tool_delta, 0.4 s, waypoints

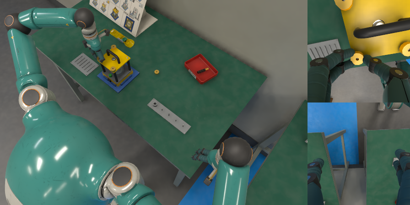R 184 764 138, 0 100 1, -76 -1 65, 126, tips 0 -75 146, 12 74 147, -12 74 147. L -273 816 655, 0 100 0, 57 1 -82, 13, tips 0 15 144, 12 -15 146, -12 -15 146. Base. Camera 968, -2 89 46, 100 2 0

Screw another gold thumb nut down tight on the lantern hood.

R500500500i500500500 L498499500500501600487t500489496i500509497m500508497 B500500500
